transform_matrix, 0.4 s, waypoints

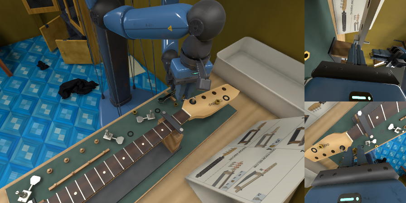R 518 -147 219, 0 0 -100, -43 -90 0, 16. L 486 -76 124, 85 -52 -1, 1 0 100, 4. Base. Camera 697 -456 605, -44 44 -78, 66 75 6
right matrix: 0.901 -0.433 -0.002 0.518 -0.433 -0.901 -0.003 -0.147 0.000 0.004 -1.000 0.219; gripper: 0.016
left matrix: 0.523 0.007 0.852 0.486 0.852 -0.003 -0.523 -0.076 -0.001 1.000 -0.007 0.124; gripper: 0.004
base: 0.000 0.000 0.000

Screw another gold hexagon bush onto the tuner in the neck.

right matrix: 0.999 -0.042 -0.002 0.535 -0.042 -0.999 0.002 -0.089 -0.002 -0.002 -1.000 0.219; gripper: 0.000
left matrix: 0.523 0.007 0.852 0.486 0.852 -0.002 -0.523 -0.076 -0.002 1.000 -0.007 0.125; gripper: 0.000
